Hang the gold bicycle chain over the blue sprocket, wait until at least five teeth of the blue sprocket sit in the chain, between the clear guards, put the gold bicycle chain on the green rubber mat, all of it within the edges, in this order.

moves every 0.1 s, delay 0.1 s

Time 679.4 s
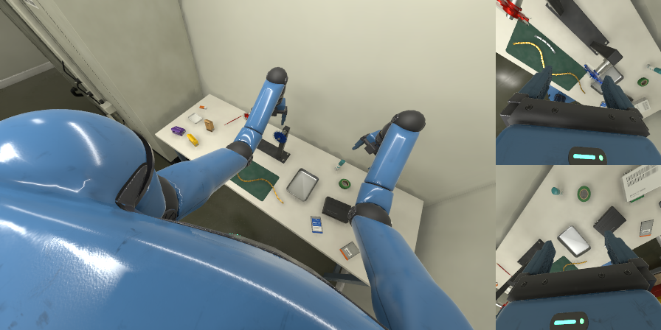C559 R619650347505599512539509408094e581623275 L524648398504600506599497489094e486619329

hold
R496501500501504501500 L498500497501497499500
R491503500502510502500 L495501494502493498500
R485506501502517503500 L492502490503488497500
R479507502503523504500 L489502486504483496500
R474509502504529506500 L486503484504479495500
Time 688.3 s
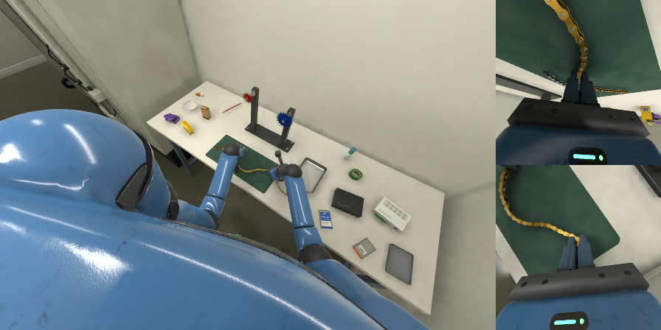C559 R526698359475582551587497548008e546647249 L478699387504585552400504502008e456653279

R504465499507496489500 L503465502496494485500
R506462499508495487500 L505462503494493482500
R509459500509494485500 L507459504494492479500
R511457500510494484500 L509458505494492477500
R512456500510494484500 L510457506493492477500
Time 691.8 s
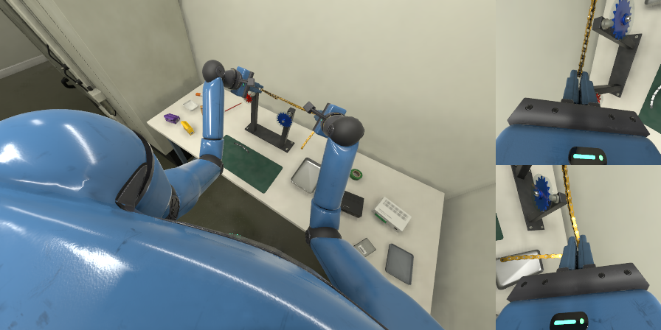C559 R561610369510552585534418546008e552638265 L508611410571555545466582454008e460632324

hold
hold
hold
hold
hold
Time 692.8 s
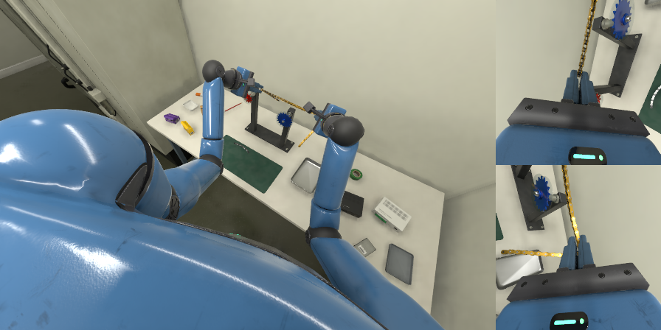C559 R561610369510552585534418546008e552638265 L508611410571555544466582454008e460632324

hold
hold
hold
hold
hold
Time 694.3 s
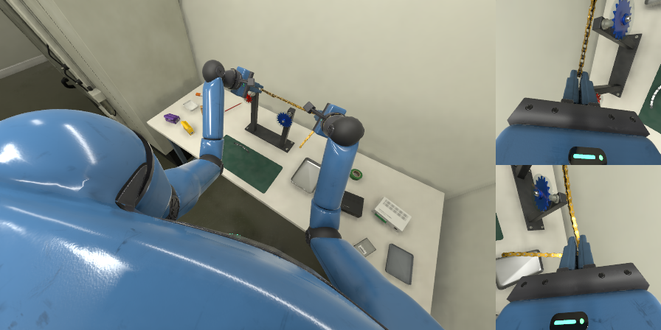C559 R561610369510552585534418546008e552638265 L508611410571555544466582454008e460632324

hold
hold
hold
hold
hold
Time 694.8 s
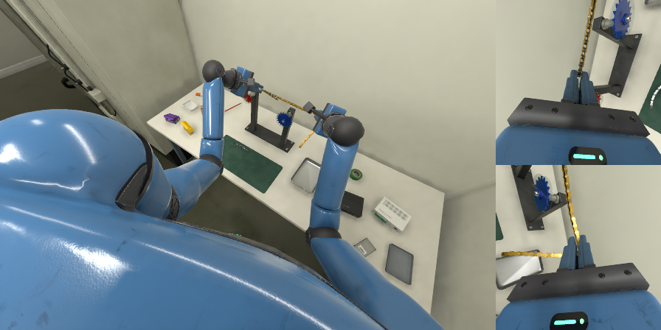C559 R561610369510552585534418546008e552638265 L508611410571555544466582454008e460632324

hold
hold
hold
hold
hold
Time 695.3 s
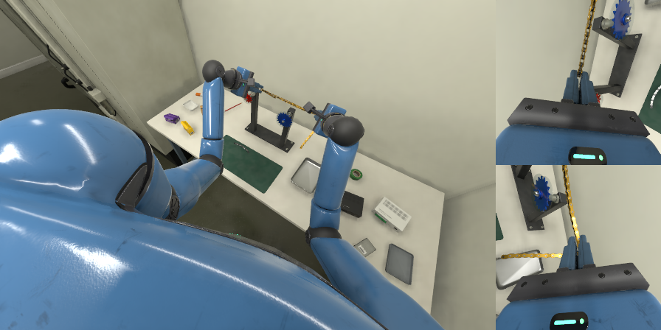C559 R561610369510552585534418546008e552638265 L508611410571555544466582454008e460632324

hold
hold
hold
hold
hold
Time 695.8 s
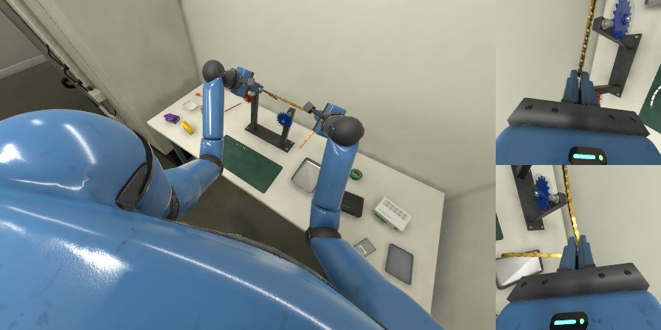C559 R561610369510552585534418546008e552638265 L508611410571555545466582454008e460632324

hold
hold
hold
hold
hold
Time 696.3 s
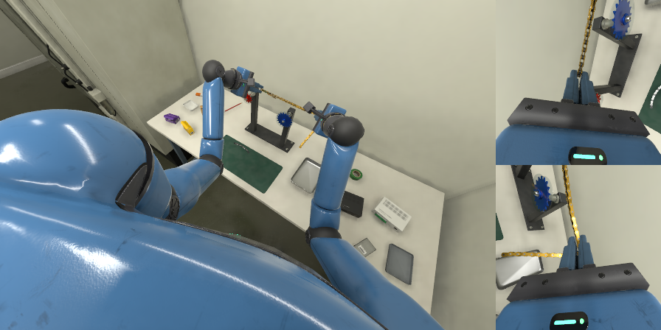C559 R561610369510552585534418546008e552638265 L508611410571555545466582454008e460632324

hold
hold
hold
hold
hold
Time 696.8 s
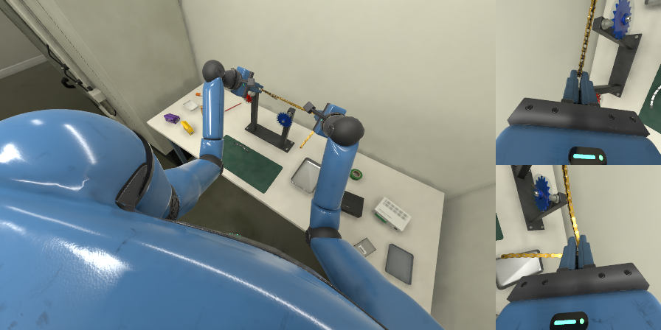C559 R561610369510552585534418546008e552638265 L508611410571555544466582454008e460632324

hold
hold
hold
R497497497501500498500 L498504496500499497500
R494495494503500497500 L496510492499497494500
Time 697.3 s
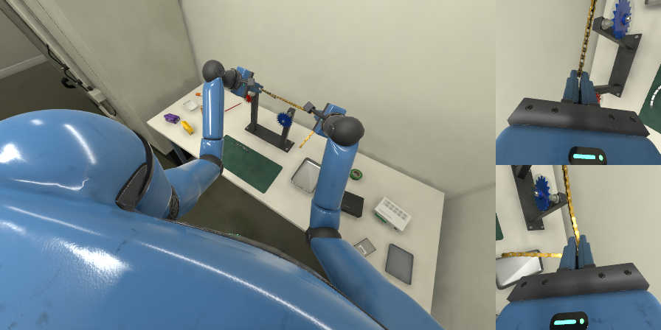C559 R561610369510552585534418546008e552638265 L508611410571555545466582454008e460632324

R490492490505500497500 L494515487499495491500
R486489488507500496500 L493519484499494488500
R484488487508500494500 L492523481498493486500
R483487487508500494500 L492525480497492485500
R483486490508500494500 L496527481496491484500
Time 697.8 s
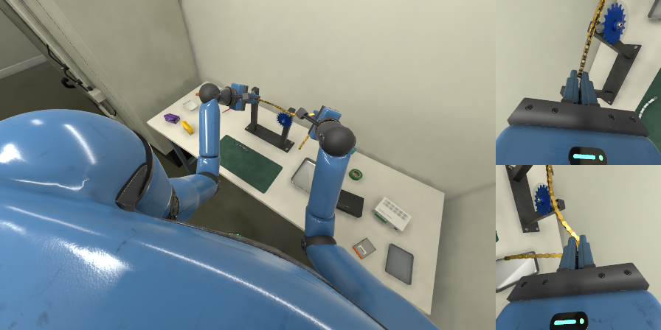C559 R556605364513543590528412538008e548642260 L505620403575542550486585449008e456643309

R483486495508500494500 L500527483495491484500
R484486501509500494500 L505527484493490483500
R484486505509500494500 L509527486491489482500
R483485507509500494500 L513527486490489481500
R483484509509500493500 L514527486489489480500
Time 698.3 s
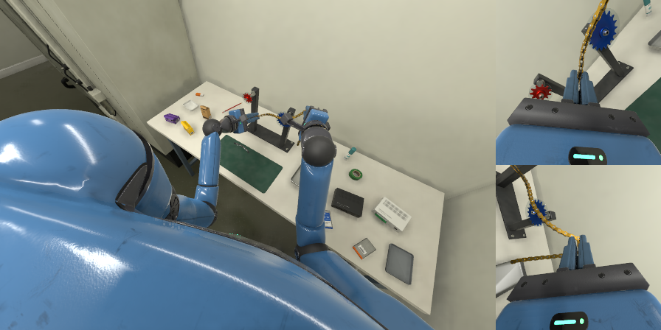C559 R546598362518526595517404523008e543644256 L506635394575525561523576440008e455652285

R483486511508500494500 L516525486488490481500
R483488511508500495500 L516521487487491482500
R483490512507500495500 L517518486485492482500
R482492512506500495500 L518516485484494483500
R481494512506499496500 L519512485483496484500
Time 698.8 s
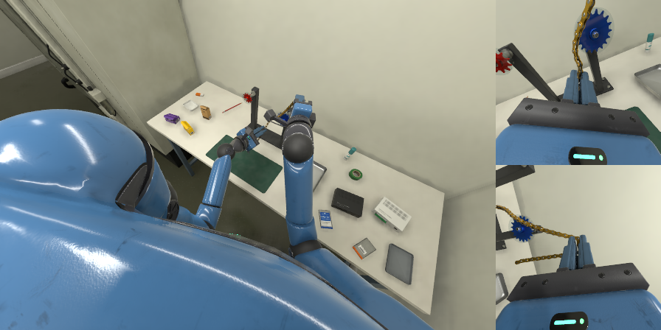C559 R537591368520509598506401508008e538643257 L515649386570515570558545432008e454654269

R482496512505499497500 L518509485483497485500
R485496510504500497500 L516507486485498487500
R488497508503500498500 L513506489488498489500
R491498506502500499500 L509504492492499492500
R494499503501500499500 L506502495495500495500
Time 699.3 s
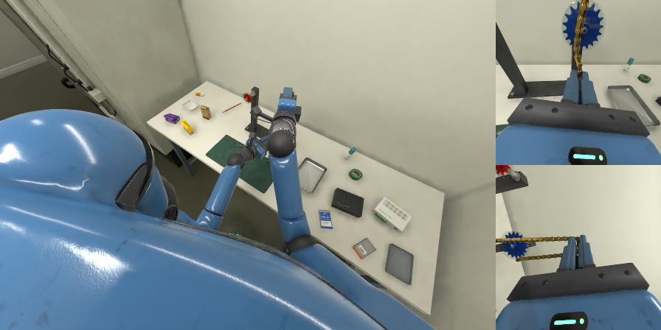C559 R528589375520500598500400500008e534641259 L524654379570517570570507429008e453654265

R497499501501500499500 L503501498497500498500
L502500499
hold
hold
hold
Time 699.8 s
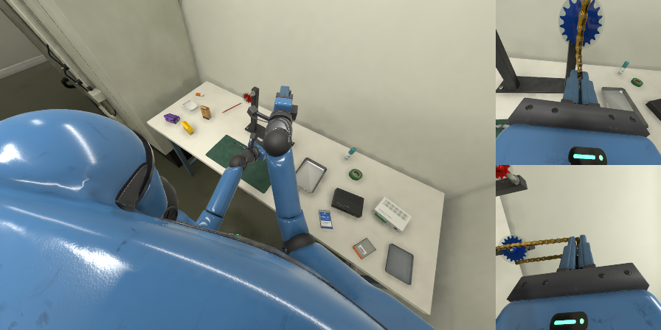C559 R526588376520499598499400499008e533640260 L526655378570517569570500429008e452654264

hold
hold
hold
hold
hold
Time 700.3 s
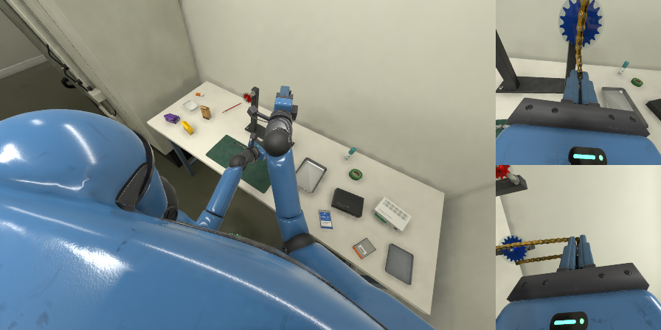C559 R526588376520499598499400499008e533640260 L526655378570517569570500429008e452654264

hold
hold
hold
hold
hold
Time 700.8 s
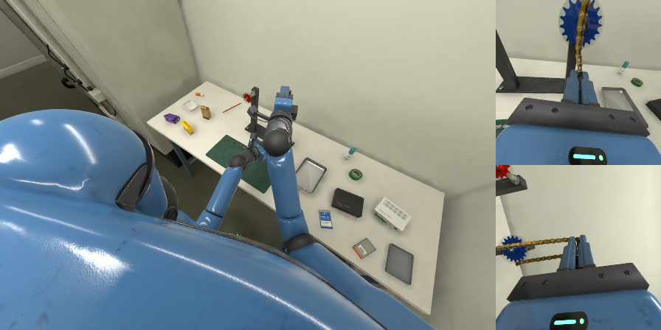C559 R526588376520499598499400499008e533640260 L526655378570517569570500429008e452654264

hold
L500499500500500500518
hold
hold
hold
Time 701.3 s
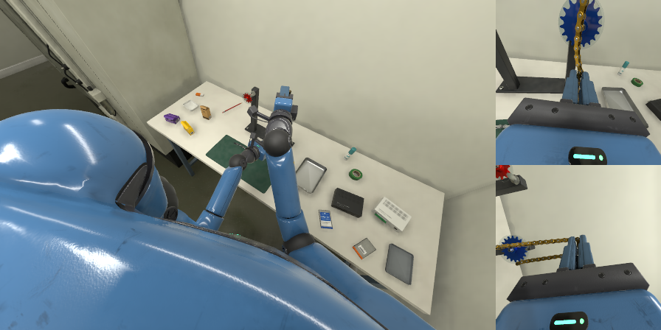C559 R526588376520499598499400499008e533640260 L526655378570518569570500429017e452654264

hold
L501500500
L502501502
L503501503
L503501503
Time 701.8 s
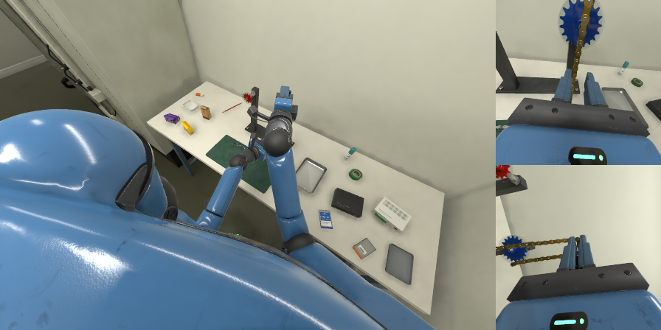C559 R526588376520499598499400499008e533640260 L526655378570517569570500429026e453654265

L502500502
hold
hold
L500500500
hold
